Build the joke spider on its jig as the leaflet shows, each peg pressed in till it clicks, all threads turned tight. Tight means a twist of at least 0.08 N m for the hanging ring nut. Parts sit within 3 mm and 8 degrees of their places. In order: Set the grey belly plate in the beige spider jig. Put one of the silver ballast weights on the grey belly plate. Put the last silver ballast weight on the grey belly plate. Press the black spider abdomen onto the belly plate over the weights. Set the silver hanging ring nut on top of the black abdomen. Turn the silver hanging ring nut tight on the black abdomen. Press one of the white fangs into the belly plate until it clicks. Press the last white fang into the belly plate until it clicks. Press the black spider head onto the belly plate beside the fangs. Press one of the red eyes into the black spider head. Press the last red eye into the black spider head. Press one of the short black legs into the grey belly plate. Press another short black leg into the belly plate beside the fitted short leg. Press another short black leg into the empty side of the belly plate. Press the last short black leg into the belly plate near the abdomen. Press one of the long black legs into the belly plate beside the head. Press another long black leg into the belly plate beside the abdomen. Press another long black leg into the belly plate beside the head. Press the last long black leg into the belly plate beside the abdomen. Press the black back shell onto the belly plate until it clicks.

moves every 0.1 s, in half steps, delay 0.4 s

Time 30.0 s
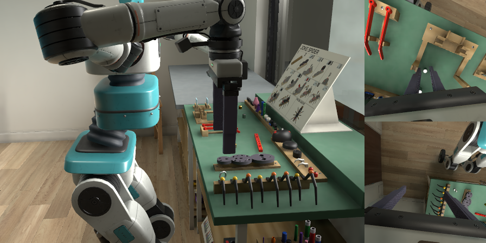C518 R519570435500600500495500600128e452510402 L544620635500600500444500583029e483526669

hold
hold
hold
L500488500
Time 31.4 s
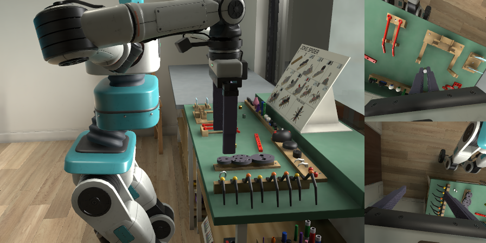C518 R519570435500600500495500600128e452510402 L545601634500600500444500583012e480521670

L545500380498470499500e588488430
L539500378498470499500
L535500380500470497500
L529500378498470499500
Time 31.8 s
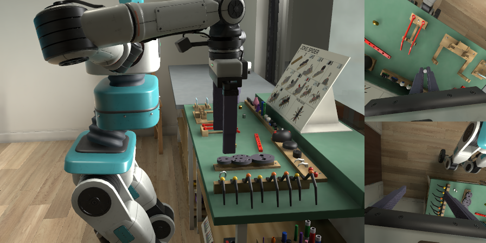C518 R519570435500600500495500600128e452510402 L553600614499600501430499571012e500519659

L524498379498470499500
L515500377498470499500
L511500377500470497500e543500407
L503500376500470497500e537494398
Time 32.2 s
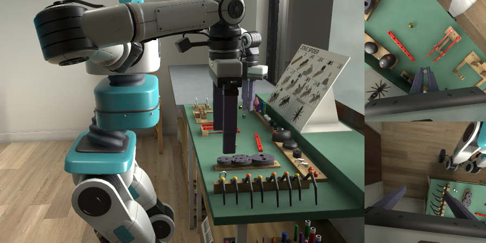C518 R519570435500600500495500600128e452510402 L561601590499600501417499556012e513518646

L499500376498470499500
L493500374498472499500
L487498375498472499500
L483502374498470499500
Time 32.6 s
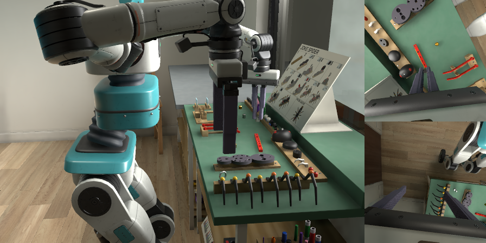C518 R519570435500600500495500600128e452510402 L565600563500600501407500535012e525518625

L481506377498470499500
L480516394498476499500
L486526418498482499500
L494532454498488499500
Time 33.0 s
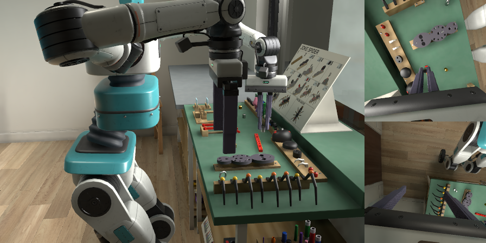C518 R519570435500600500495500600128e452510402 L563600536500600501401500514012e530519601

L497532483
L500528497
L500522500
L502516501
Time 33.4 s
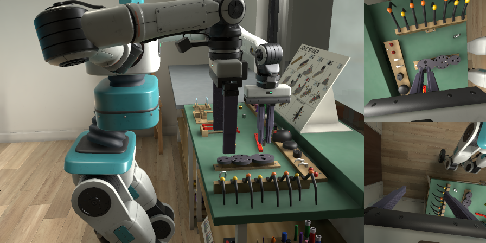C518 R519570435500600500495500600128e452510402 L559604512500600500400500495012e528523579

L502508501
L502502501
L500500500
hold
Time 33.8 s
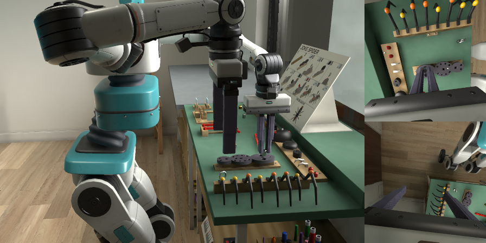C518 R519570435500600500495500600128e452510402 L559610510500600500400500493012e528527577

hold
L500502500
L500504500
L500508500
L500512500
L498514499
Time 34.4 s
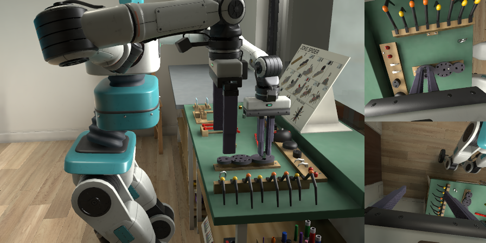C518 R519570435500600500495500600128e452510402 L559611510500600500400500493012e527527577

L500514500
L499510502
hold
hold
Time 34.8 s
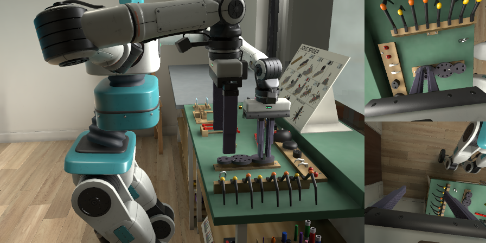C518 R519570435500600500495500600128e452510402 L559613510500600500400500493012e527528577

L500504500502500501510
hold
hold
hold
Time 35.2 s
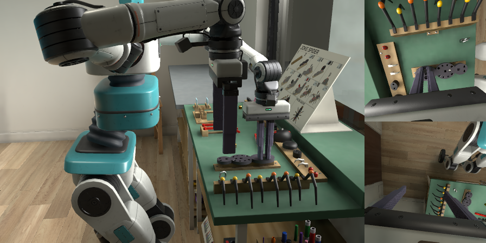C518 R519570435500600500495500600128e452510402 L559614510500600500400500493012e527529577

L500502500
hold
L500492500
L500484500
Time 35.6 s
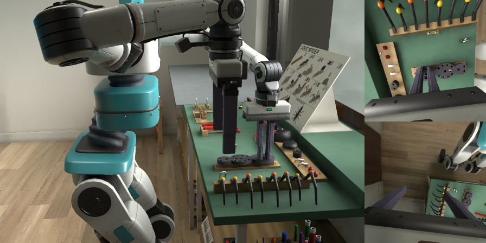C518 R519570435500600500495500600128e452510402 L559615510500600500400500493021e527529576

L499474502
L499466502
L501472516500500500503
L503486544
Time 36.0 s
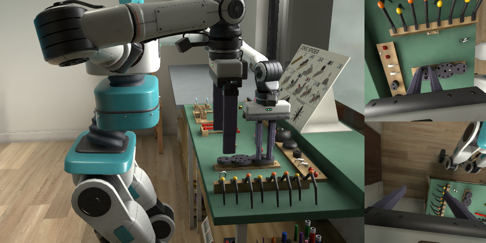C518 R519570435500600500495500600128e452510402 L559614510500600500400500493022e527529576

L504498577500500500507
L505500605
L505500622
L504500627
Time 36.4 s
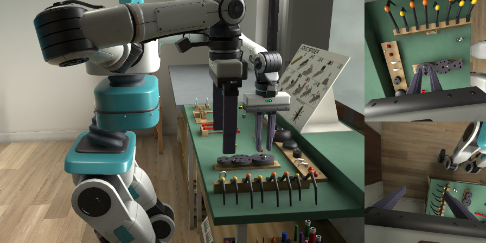C518 R519570435500600500495500600128e452510402 L559608513500600500400500493022e528525578

L504500627e486484611
L504500627e478484605
L506500628e470490602
L506502628e464496597
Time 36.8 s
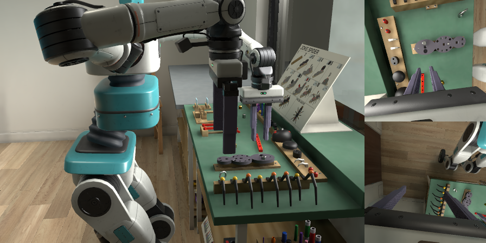C518 R519570435500600500495500600128e452510402 L560608540501600500400501493029e530522607

L504502627e459492587
L504500627e454498583
L506498625e452502576
L506500628e449502570
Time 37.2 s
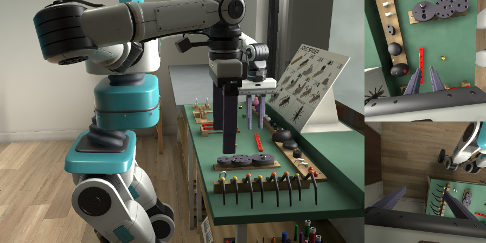C518 R519570435500600500495500600128e452510402 L561608564501600500400501493029e526519624

L506502628e447502563
L506500628
L504500627
L504500627
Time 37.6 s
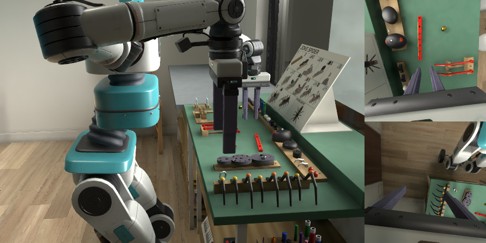C518 R519570435500600500495500600128e452509402 L562608592500600500400500493029e515519644

L504504617
L504510597
L503518567
L504522532
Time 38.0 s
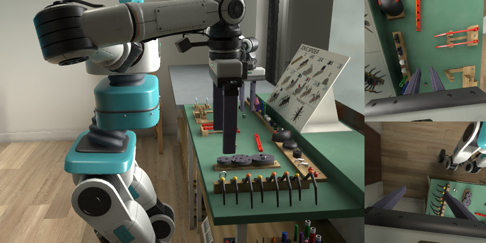C518 R519570435500600500495500600128e452510402 L563608624500600500400500493029e500520659

L501522508
L500518500
L500512500
L500508500e505496496
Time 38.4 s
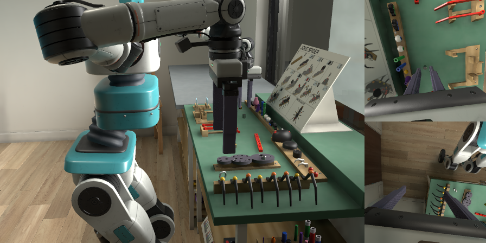C518 R519570435500600500495500600128e452510402 L564611639500600500400500493029e496522662

L500506500
hold
hold
hold
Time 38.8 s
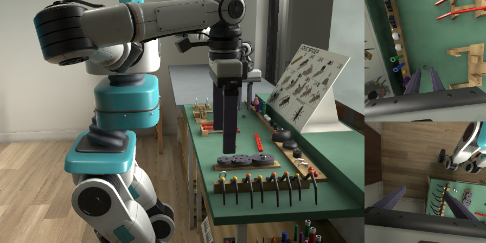C518 R519570435500600500495500600128e452510402 L564614639500600500400500493029e496524662

L501506498
L502516497
L503524500
L502526501
L500518500
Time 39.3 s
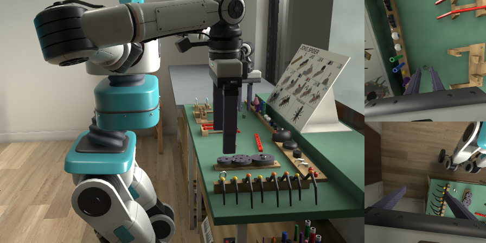C518 R519570435500600500495500600128e452510402 L564615639500600500400500493029e497523662

L501508498
hold
hold
L500500500500500500471
